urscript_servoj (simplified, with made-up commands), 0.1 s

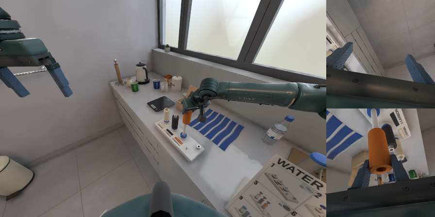R joints 98 41 -102 104 -111 62 -124, 552 -136 247, 49 13 -86, -25 97 1, 41. L joints 143 61 -113 103 -61 108 -138, 380 317 461, 0 0 -100, 0 100 0, 110. Torso joints 467. Base. Camera 116 -1 607, 79 -1 -62, -1 -100 0
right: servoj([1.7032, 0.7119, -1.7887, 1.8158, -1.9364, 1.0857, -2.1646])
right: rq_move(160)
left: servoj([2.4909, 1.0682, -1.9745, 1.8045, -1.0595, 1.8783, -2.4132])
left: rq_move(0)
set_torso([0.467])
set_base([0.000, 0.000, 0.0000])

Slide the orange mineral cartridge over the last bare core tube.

right: servoj([1.6935, 0.7106, -1.7921, 1.8180, -1.9485, 1.0793, -2.1576])
right: rq_move(185)
set_base([0.000, 0.000, -0.0001])
